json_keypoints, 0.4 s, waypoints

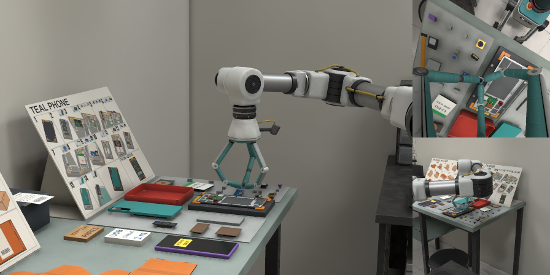R 544 -202 14, -1 0 -100, 5 100 0, 11, tips 0 -10 166, 11 6 167, -11 6 167. Base. Camera 153 1343 476, 30 -93 -19, -95 -30 0
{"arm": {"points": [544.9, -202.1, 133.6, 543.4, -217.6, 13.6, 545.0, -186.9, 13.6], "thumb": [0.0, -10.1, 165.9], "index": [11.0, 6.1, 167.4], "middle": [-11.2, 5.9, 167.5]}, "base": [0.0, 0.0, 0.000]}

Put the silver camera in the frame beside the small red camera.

{"arm": {"points": [599.7, -125.9, 131.6, 599.4, -135.8, 11.6, 599.7, -115.8, 11.6], "thumb": [0.0, -3.5, 162.6], "index": [0.2, -0.3, 161.2], "middle": [-0.2, 0.8, 161.4]}, "base": [0.0, 0.1, 0.000]}
